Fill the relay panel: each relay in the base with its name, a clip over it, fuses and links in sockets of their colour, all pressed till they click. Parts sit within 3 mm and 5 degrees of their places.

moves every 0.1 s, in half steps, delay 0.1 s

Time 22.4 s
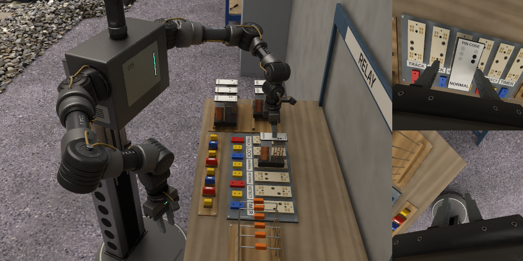C537 R474747458512599490437500423030e433649423 L585763604510599499490500401071e558671657

L509498623
L509498623
L510500619
L510500621
L510500621
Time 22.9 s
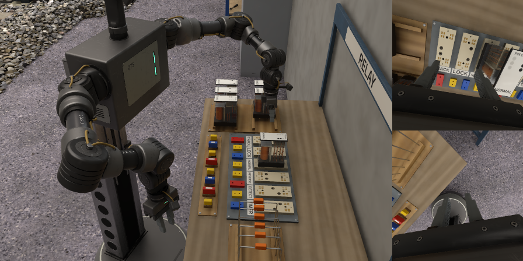C537 R474747458512599490437500423030e433649423 L587763634510600499490500401071e549668679

L511498623
L511500623
L510500621
L510500621
L510500619
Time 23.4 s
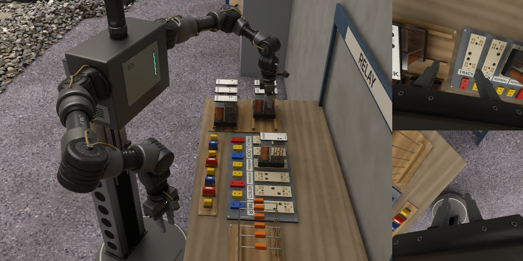C537 R474747458512599490437500423030e433649423 L589763661510600499490500401071e537665694

L510502619
L511504617
L508506600
L507506577
L504504546
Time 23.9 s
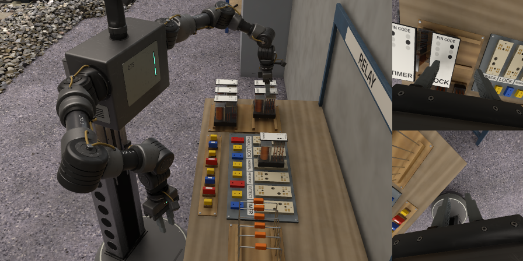C537 R474747458512599490437500423030e433649423 L591763692510600499490500401071e531664700

L502502521
hold
hold
hold
hold
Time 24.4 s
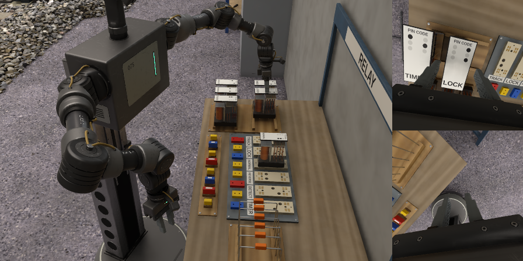C537 R474747458512599490437500423030e433649423 L591764698510599499490500401071e531664701

hold
hold
L502502500
hold
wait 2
L498528500
